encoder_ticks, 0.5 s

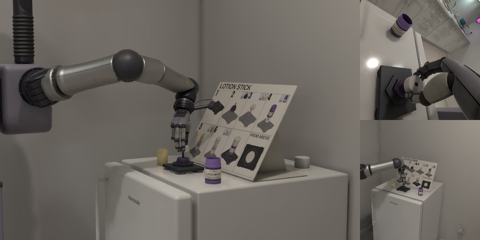R joints 117 55 51 90 -84 -110 165, 439 -342 74, -1 0 -100, -73 -68 1, 30, tips 13 16 105, 20 58 106, 5 58 106, -9 36 47. Torso joints 735. Base. Camera -404 -1760 320, 50 86 -10, 86 -51 0
3379,2669,2628,3074,1094,793,3920,30,13,16,105,20,58,106,5,58,106,-9,36,47,735,0,0,2048

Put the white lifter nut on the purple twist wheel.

3568,2739,2452,3318,864,968,3564,39,13,12,105,20,63,106,5,63,106,-9,36,47,735,0,0,2048
